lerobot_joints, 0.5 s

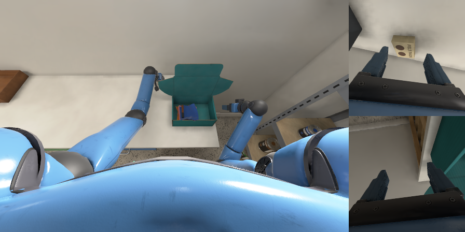R joints 29 1 126 18 -98 -27, 482 -357 120, 54 5 -84, -9 100 0, 80. L joints -7 38 57 1 -62 6, 770 128 57, 54 -9 -84, 4 100 -8, 74. Torso joints 666. Base. Head 0 63. Camera 93 0 752, 46 0 -89, 0 -100 0
{"right_j1.pos": 28.7, "right_j2.pos": 0.9, "right_j3.pos": 125.6, "right_j4.pos": 18.0, "right_j5.pos": -97.7, "right_j6.pos": -26.6, "right_grip.pos": 85, "left_j1.pos": -6.9, "left_j2.pos": 38.4, "left_j3.pos": 57.3, "left_j4.pos": 1.3, "left_j5.pos": -62.4, "left_j6.pos": 5.8, "left_grip.pos": 79, "t1.pos": 665.7, "forward.pos": 0.0, "left.pos": 0.0, "turn_left.pos": 0.0, "pan.pos": 0.0, "tilt.pos": 62.9}

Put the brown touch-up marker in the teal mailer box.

{"right_j1.pos": 28.6, "right_j2.pos": 0.9, "right_j3.pos": 125.7, "right_j4.pos": 18.0, "right_j5.pos": -97.7, "right_j6.pos": -26.6, "right_grip.pos": 85, "left_j1.pos": -7.5, "left_j2.pos": 44.4, "left_j3.pos": 43.2, "left_j4.pos": 1.1, "left_j5.pos": -54.2, "left_j6.pos": 6.2, "left_grip.pos": 79, "t1.pos": 665.7, "forward.pos": 0.0, "left.pos": -0.1, "turn_left.pos": 0.0, "pan.pos": 0.0, "tilt.pos": 62.9}
